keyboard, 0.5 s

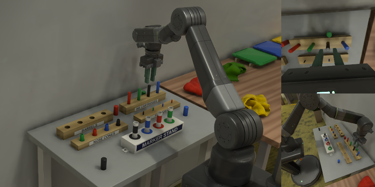R 110 837 1839, 0 100 -1, 69 0 72, 28. Base. Camera 960, 4 44 90, 100 -8 0

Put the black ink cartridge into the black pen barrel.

> f18 s1
